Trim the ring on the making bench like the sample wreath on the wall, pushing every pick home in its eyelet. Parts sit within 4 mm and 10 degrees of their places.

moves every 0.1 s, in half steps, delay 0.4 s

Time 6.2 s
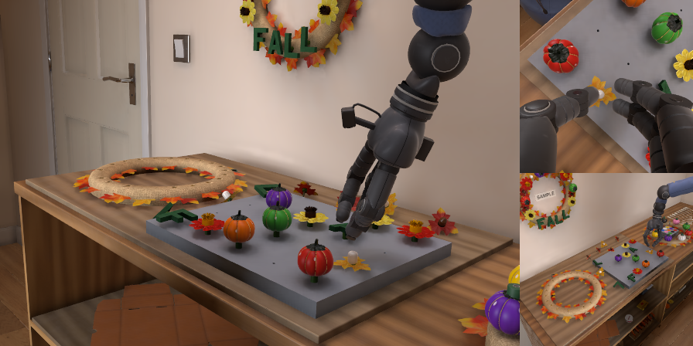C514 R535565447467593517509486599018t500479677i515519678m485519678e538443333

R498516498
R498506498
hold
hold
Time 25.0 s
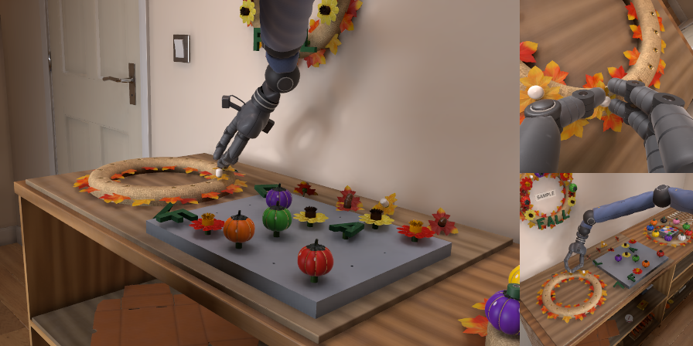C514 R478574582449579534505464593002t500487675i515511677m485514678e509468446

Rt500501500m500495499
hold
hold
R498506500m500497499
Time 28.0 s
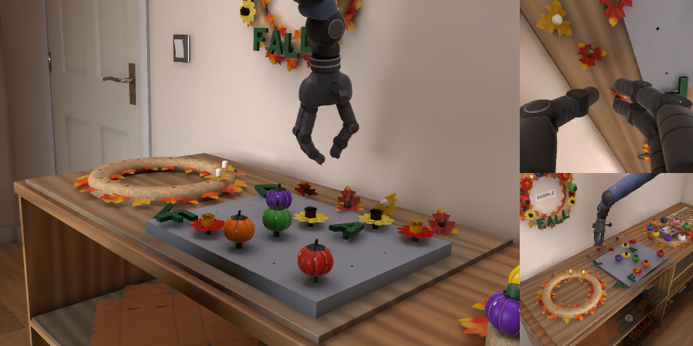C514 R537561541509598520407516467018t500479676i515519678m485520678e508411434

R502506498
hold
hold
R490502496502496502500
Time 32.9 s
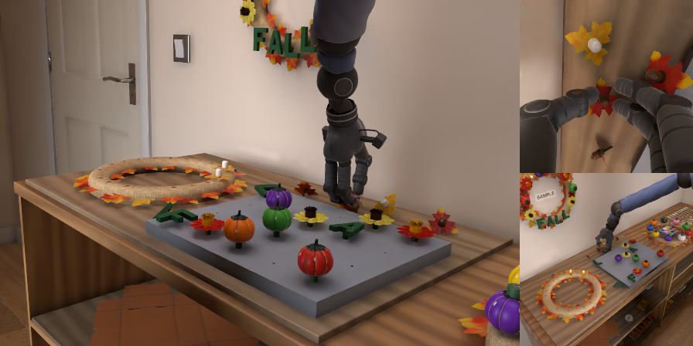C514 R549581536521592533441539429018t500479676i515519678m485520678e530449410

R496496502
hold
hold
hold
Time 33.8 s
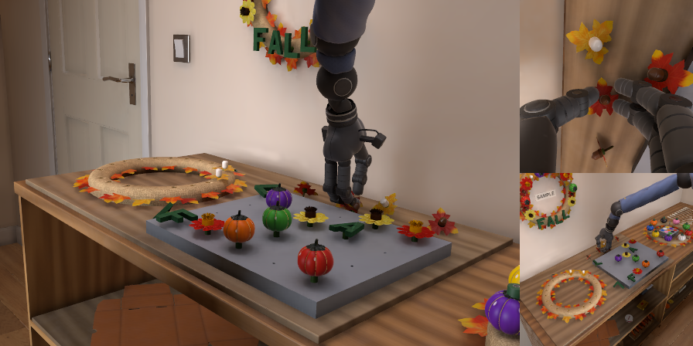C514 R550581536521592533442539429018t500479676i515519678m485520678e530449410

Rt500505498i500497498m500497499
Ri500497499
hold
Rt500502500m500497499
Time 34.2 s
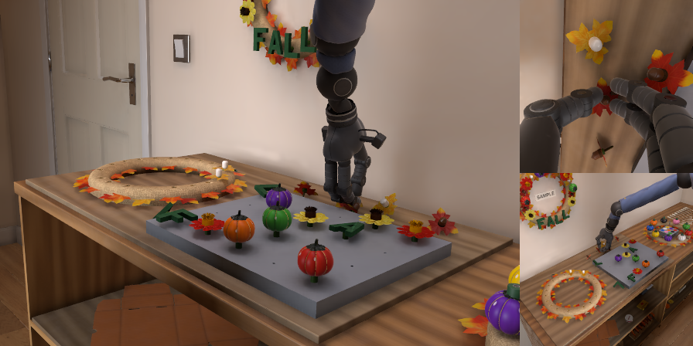C514 R549581536521592533442539429007t500485676i515514678m485515678e530449410

hold
R498492500
R498482500i500499500m500496499
R492468500500496498500t500503499
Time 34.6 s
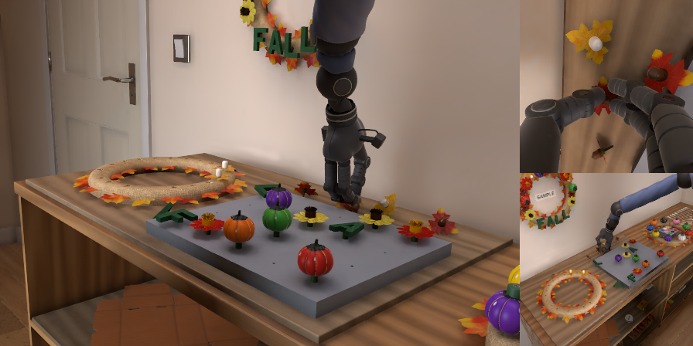C514 R549581536521592533442539429003t500487675i515511677m485515678e530449410

R484454503498488494500
R460444508493474486500i500499500
R429438516489458481500
R399440523483442473500t500502499
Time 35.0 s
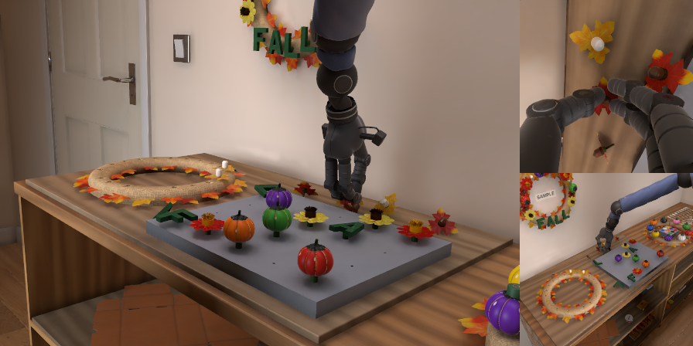C514 R549578536521592533442539429003t500487676i515510677m485514678e530449410

R381452528478432467500m500497499e467454554
R373466530476426465500i500501500e463466560
R371476528474422463500t500501500e450456575
R371480528474420461500e436446587
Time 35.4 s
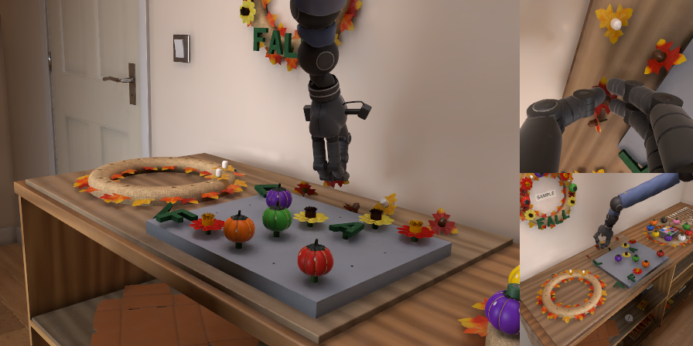C514 R539567538523591534466540415002t500487676i515509677m485514678e529440411

R369488530472420461500e436468587
R367494531472424463500e438492585
R369502528472428465500e428490590
R381504528474438469500e422486588
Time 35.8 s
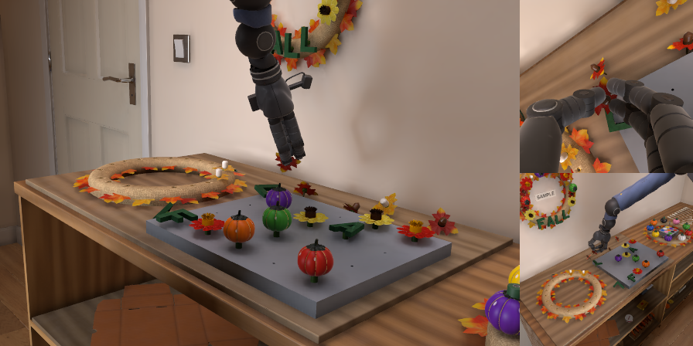C514 R512561544529590534527526407002t500487676i515510677m485514678e520428424

R395508523479452475500e426490578
R421516516485468483500t500501500e443502559
R446520511492478490500e460508542
R470516507496488494500m500498500e479512525
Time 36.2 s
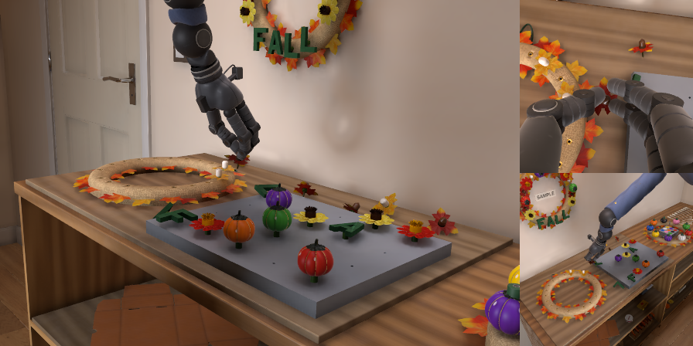C514 R485560550534588534576496435003t500487676i515510677m485514678e505422442

R488508503498494498500t500501500i500501501e491510512
R496500500m500499500e500506502
Re504504498
Rt500500499
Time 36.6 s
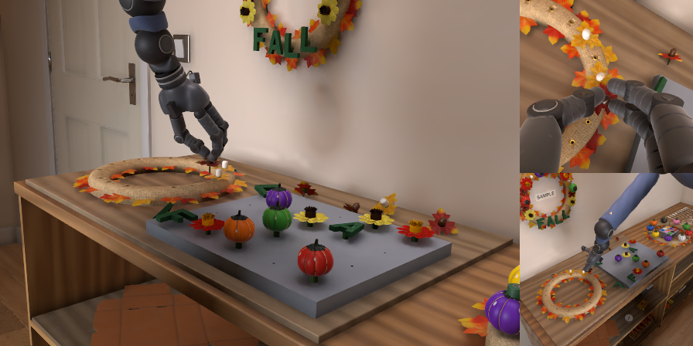C514 R471564553536587534587481455003t500487677i515510677m485514678e492420456

R494498496
R486500491496498500500
R479502483494496498500
R475504479492494498500
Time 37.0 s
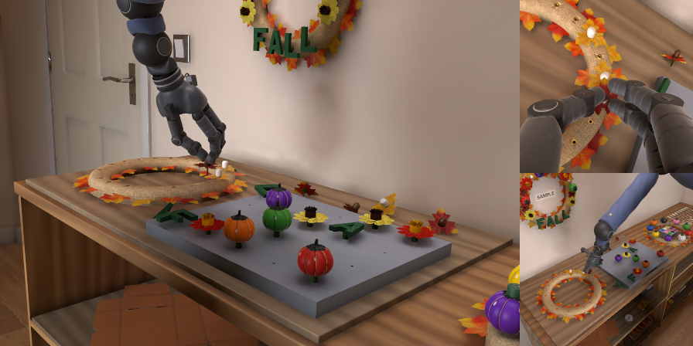C514 R470565554536587534588481456003t500487677i515511678m485514678e491420457

R473504477492494500500t500501500
R473504479492494500500t500502500m500498499
R479502483494494500500
R486500491496496500500
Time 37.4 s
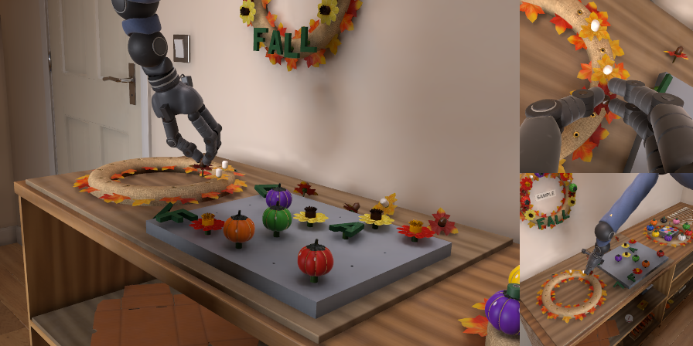C514 R467565551536588532589479459004t500486676i515511678m485514678e490420458

R490500494496498500500
R494504498t500501500
R496510500
R498516498m500499500
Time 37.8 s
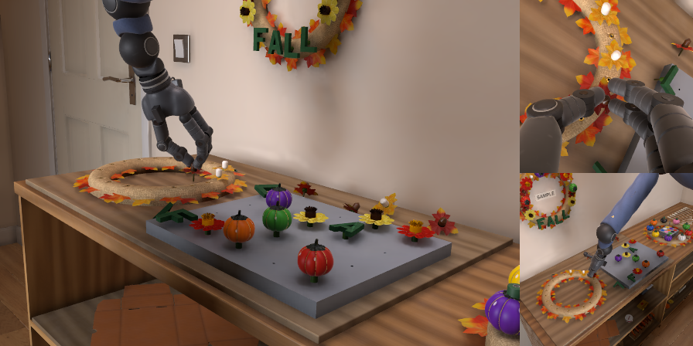C514 R463566547534589530590477464003t500487677i515511678m485514678e489419458

R498514498
hold
hold
hold
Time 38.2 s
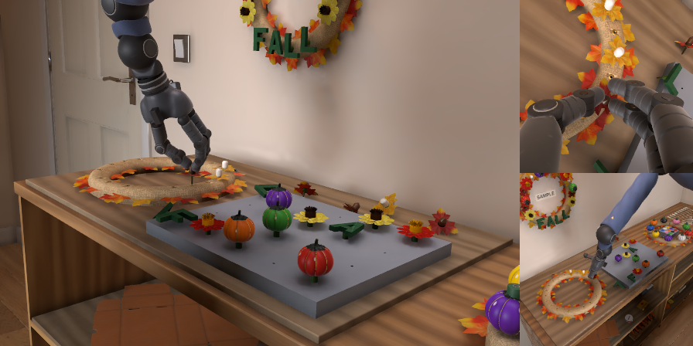C514 R462568547534590529591477465003t500487677i515511678m485514678e489420459

hold
R498508500
R498516500
R498522502
R500520502
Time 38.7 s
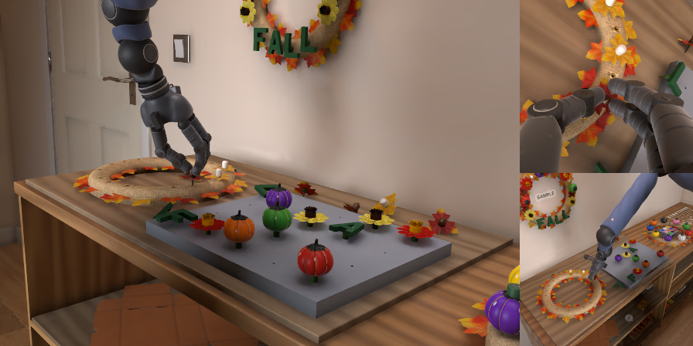C514 R462570546534590529591477465004t500487677i515511678m485514678e489422460

R498516500e508528502
R500514498t500499500e512532499
R500516498e510528500
Re506524502
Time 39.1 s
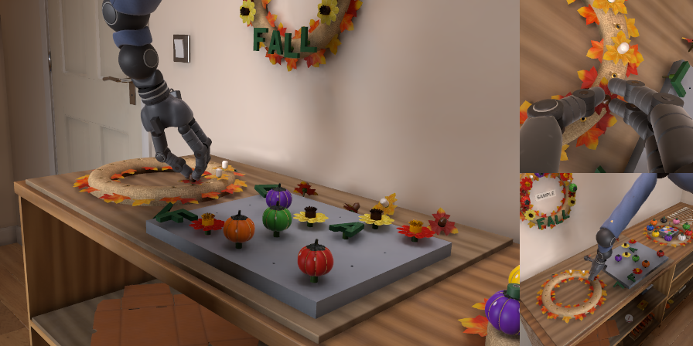C514 R462573547534590529591477465004t500487677i515511678m485514678e489424460

Rt500500501
Rt500501500i500498499m500496499
R500514498
R500506496i500499500m500498500
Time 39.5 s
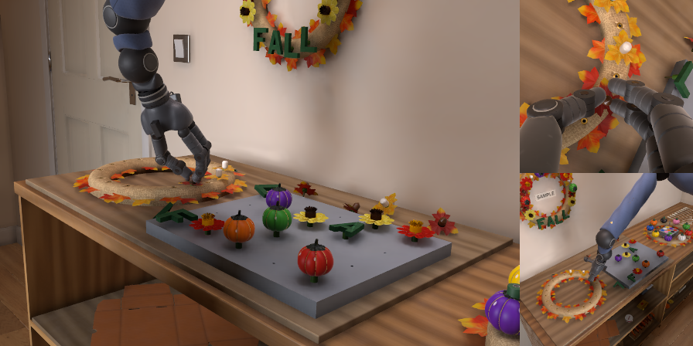C514 R462574547534589529591477464003t500488676i515511678m485516678e490427460

R500500496t500499500i500502500m500501500
R498498496t500497500i500504501m500502500
R498498496t500496500i500505500m500503500
R498496496t500495500i500506500m500504500
R496492496t500492501i500507500m500503500
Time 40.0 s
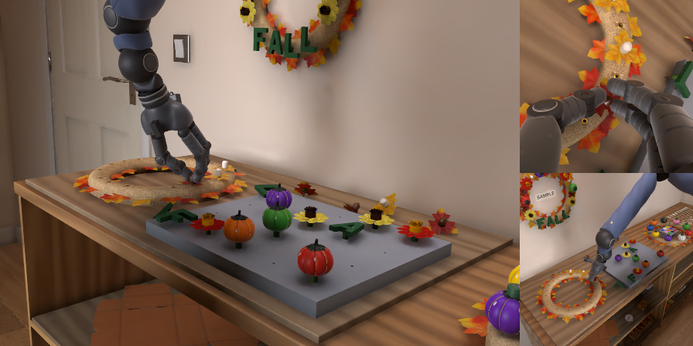C514 R462574547534590529591477464002t500488675i515510677m485516678e491428460

R496482498t500492502m500501500
R498468500500502500500
R512458495502506502500t500498501
R532456490504512506500
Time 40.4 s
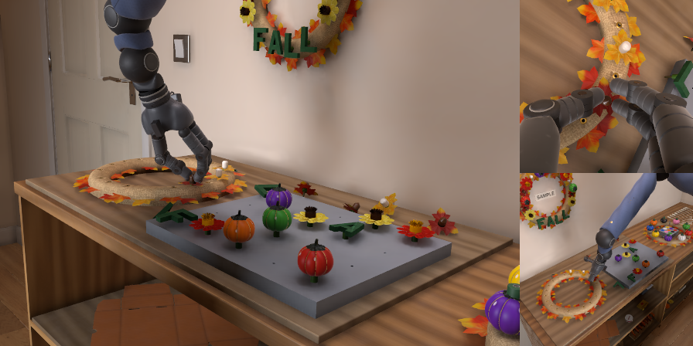C514 R463574547534590529591477464009t500485675i515515678m485519678e491427460

R565460481506520510500t500501500
R595462475511528513500e570490422
R617470470513536519500e582502408
R626478466513542521500e585516400
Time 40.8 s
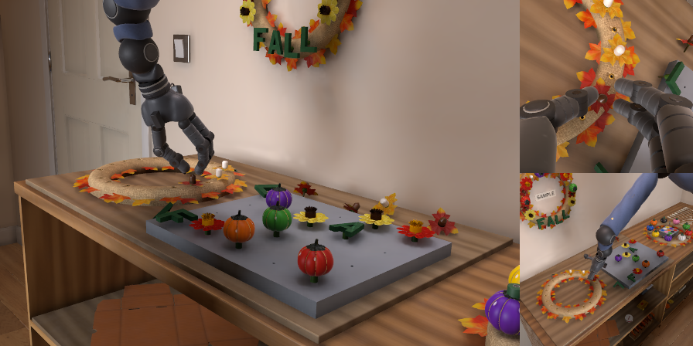C514 R463568546534590529590478463020t500478677i515520678m485520678e492423457

R628488466515548523500e581528400
R631492468515550525500e573534402
R631496468515552523500e564538409
R633500469515552523500e558544411
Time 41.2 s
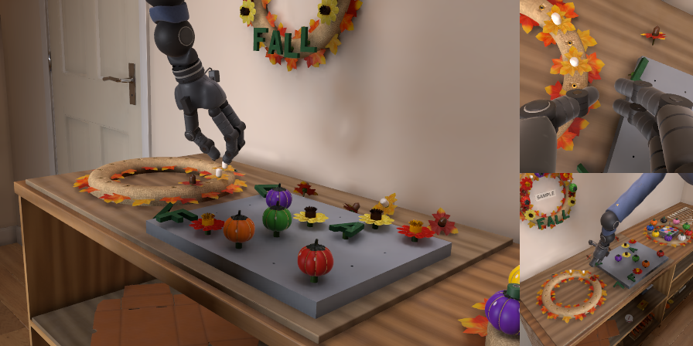C514 R483561542530591528582490444019t500479677i515520678m485520678e506421442

R631504470513552523500e548546422
R629510470511550523500e539550436
R625516474509546522500e531552446
R621524476509542518500e524552461
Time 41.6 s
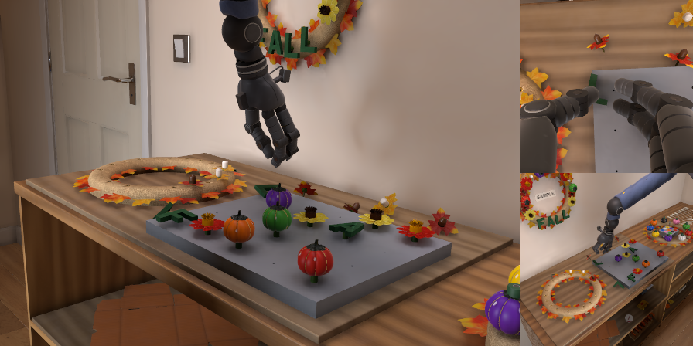C514 R511560535524593528556510418019t500479677i515520678m485520678e521426421

R605530483507536514500e515550479
R584532490507528512500e508546498
R554534497504518508500e502540508
R528528503502510502500e500538510
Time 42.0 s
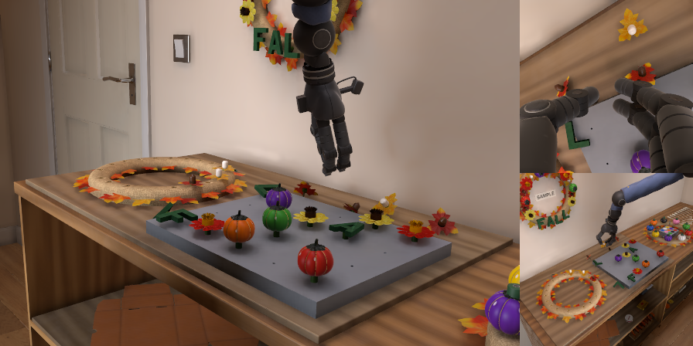C514 R539562529518595527520524405019t500479677i515520678m485520678e530435406

R508516504e499526512
hold
R496496500
R496496498500502500500
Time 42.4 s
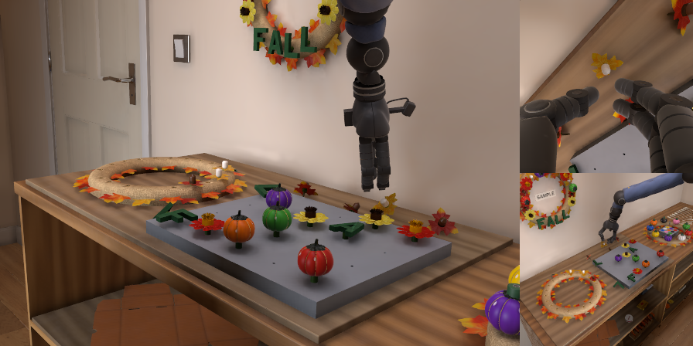C514 R558570526514595527496528404019t500479677i515520678m485520678e532444403

hold
R498498500500500500500
R498500502
R500510506
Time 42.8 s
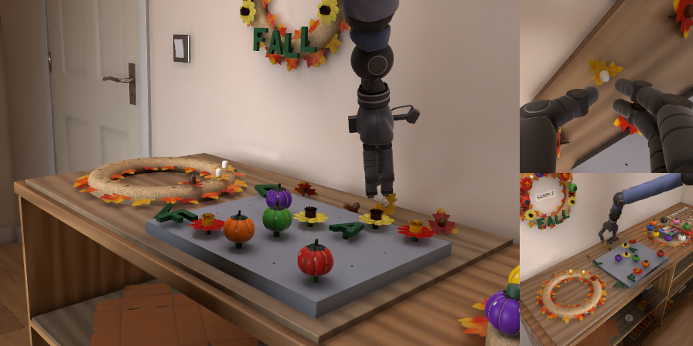C514 R560573527515595527495528404019t500479677i515520678m485520678e532446404

R504520510
R507528512
R506528510
R502520508
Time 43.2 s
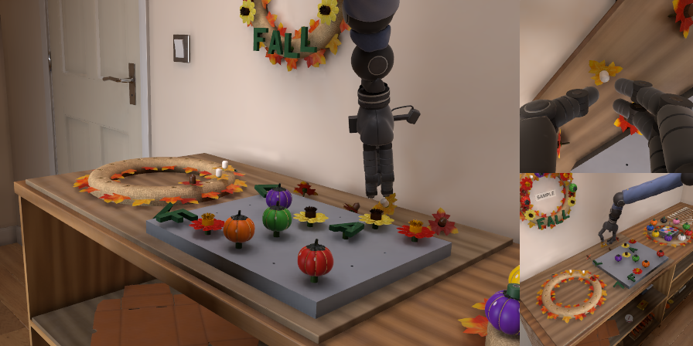C514 R560573527514595527494528404019t500479677i515520678m485520678e532446404

R500510504
R498502502
hold
hold
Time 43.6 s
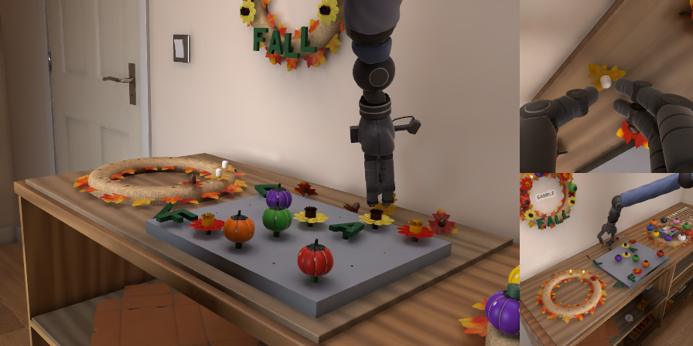C514 R562579529514595527494528404019t500479677i515520678m485520678e531450407

Rt500504500i500496500m500495500
Rt500505500i500495500
Rt500505500m500494500
Rt500504500i500495500m500496500
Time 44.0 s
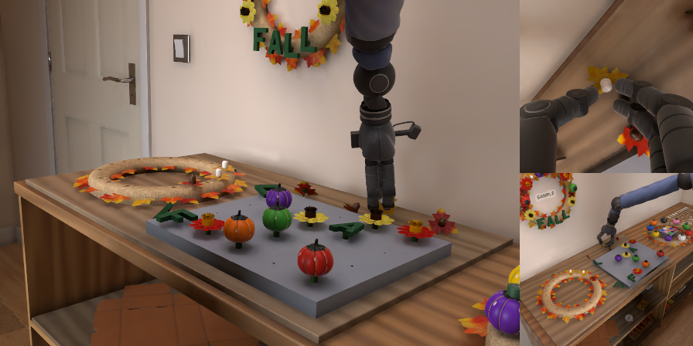C514 R562581530514595527494528404019t500479677i515520678m485520678e531452408

Rt500503499i500498499m500497499
Rt500505498i500496499m500496498
hold
Ri500496499m500497499
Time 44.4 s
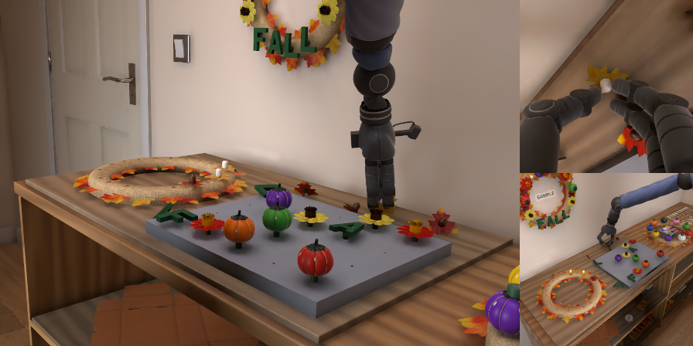C514 R562581530514595527494528404009t500484677i515516678m485515678e531452408

hold
R496486498
R496476500
R488462507502504502500
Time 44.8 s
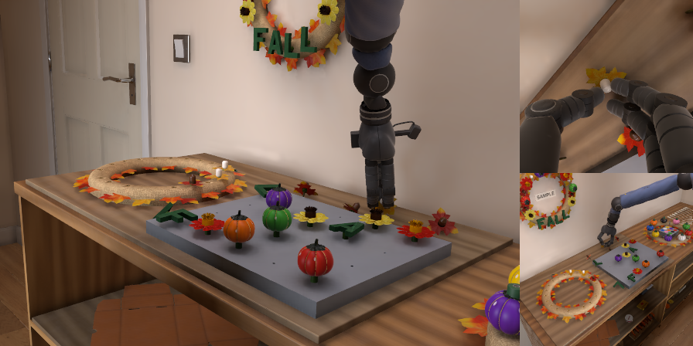C514 R562581530514595527494528404004t500486676i515515678m485511677e531452408

R475454515502510506500
R450448535504516510500
R427448556507522512500i500496498
R409456569507528514500e480500545
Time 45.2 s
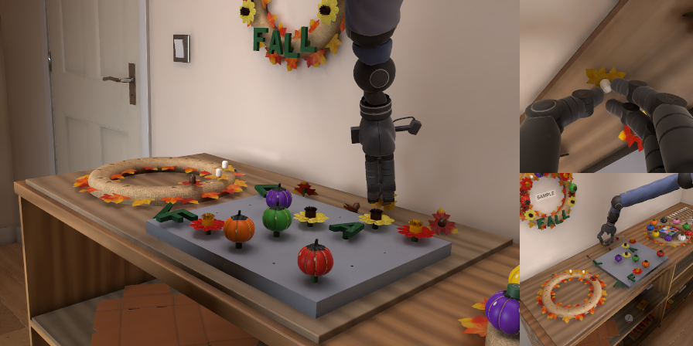C514 R562578530514595527494528404003t500486676i515514678m485510676e531450408

R398464579509532518500e477508553
R396472579509534522500e475518557
R394478579509536524500
R392482579509538524500
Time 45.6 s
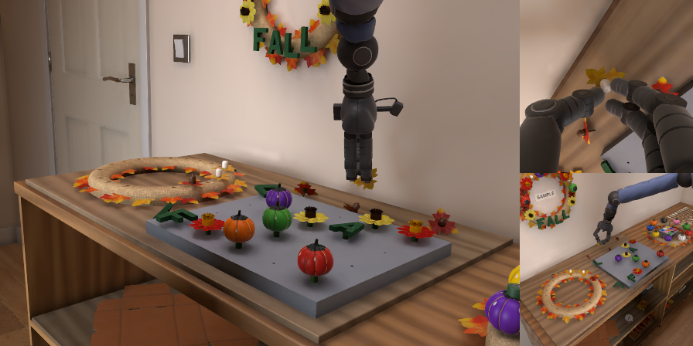C514 R550568539511595529478531407003t500486676i515514678m485510676e530448410

R394486577509540526500
R394486581509540526500
R392490581507542528500
R390492581505542528500
